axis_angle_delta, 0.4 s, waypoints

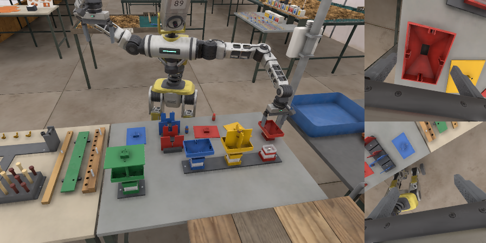R 301 -300 1317, 0 0 -100, 0 -100 0, 110. L 279 614 903, -1 -1 -100, 31 -95 1, 108. Base. Camera 1296 199 1651, -79 -8 -61, -12 99 3

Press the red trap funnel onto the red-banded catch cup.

right position: 0.0 0.0 0.0
left position: 0.0 0.0 -3.6; rotation: 0.27 -0.95 0.15 0.1
base: 0.0 0.0 0.0
